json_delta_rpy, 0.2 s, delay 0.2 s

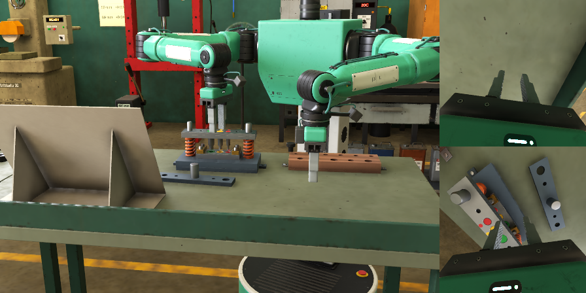R 561 -66 137, 0 1 -100, 100 3 0, 40. L 707 302 95, 1 0 -100, 92 39 0, 32. Base. Camera 1749 728 474, -80 -53 -27, -55 84 -2

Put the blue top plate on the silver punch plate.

{"right": {"position": {"x": 36.8, "y": -2.6, "z": -18.1}, "rotation": {"roll": 0.3, "pitch": -0.2, "yaw": -14.9}}}
